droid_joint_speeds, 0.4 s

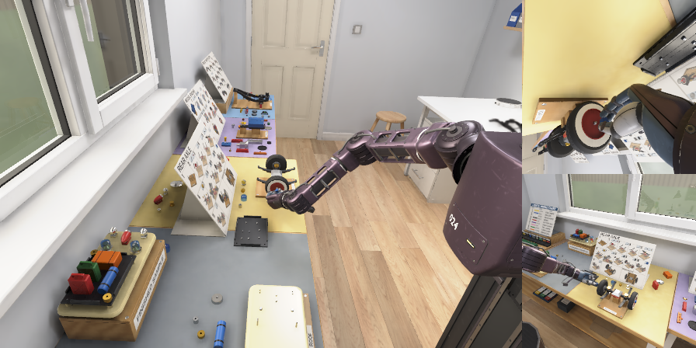R joints 46 60 -89 78 1 -69 -2, 454 -530 73, 3 -100 -3, 71 4 -71, 7, tips 12 29 105, 20 47 106, 5 49 105, -8 36 48, -18 34 44. Torso joints 698. Base. Camera 491 466 734, 2 -86 -50, -100 -5 3

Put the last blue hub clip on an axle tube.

[-0.03, 0.00, -0.02, -0.05, -0.05, 0.01, 0.02, 1.00, 0.000, 0.000, 0.000, 0.000, 0.000, 0.000, 0.000, 0.000, 0.000, 0.000, 0.000, 0.000, 0.000, 0.000, 0.000, 0.000, 0.000, 0.000, 0.000]
